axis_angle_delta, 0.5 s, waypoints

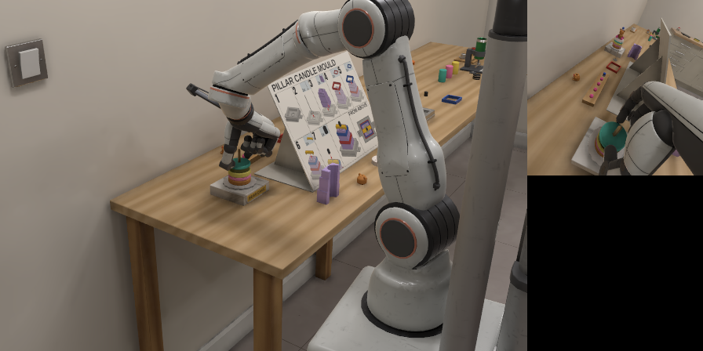R 591 -278 84, 23 -3 -97, -11 -99 0, 30, tips 23 31 157, 23 101 157, 9 64 89, -15 61 80, -32 59 73. Base. Camera -162 971 744, 43 -79 -43, -88 -48 0

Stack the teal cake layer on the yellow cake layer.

position: -0.1 0.0 -0.9; gripper: 1.5; thumb: 0.1 0.6 -0.3; index: 0.0 -0.5 -0.1; middle: 0.0 0.0 0.0; ring: 0.0 0.0 0.0; little: 0.1 0.0 0.1
base: 0.0 0.0 0.0
